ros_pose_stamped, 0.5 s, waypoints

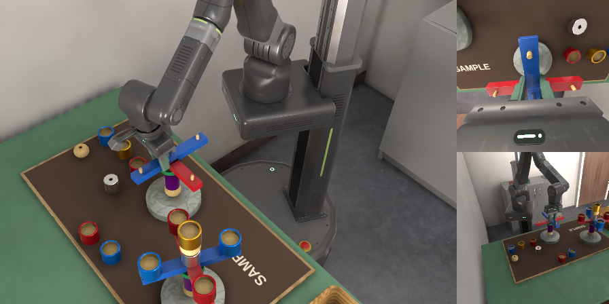R 434 302 190, -14 -7 -99, 45 -89 0, 27. Base. Camera 516 1183 1147, -19 -66 -73, -97 26 2
pose: {position: {x: 0.4341, y: 0.3024, z: 0.1900}, orientation: {x: 0.970, y: 0.230, z: -0.076, w: 0.020}}
gripper: {position: 0.0269}
base: {forward: 0.0000, left: 0.0000, turn_left: 0.000}

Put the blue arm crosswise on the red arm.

pose: {position: {x: 0.4335, y: 0.3027, z: 0.1844}, orientation: {x: 0.970, y: 0.230, z: -0.076, w: 0.020}}
gripper: {position: 0.0000}
base: {forward: -0.0001, left: 0.0000, turn_left: 0.000}
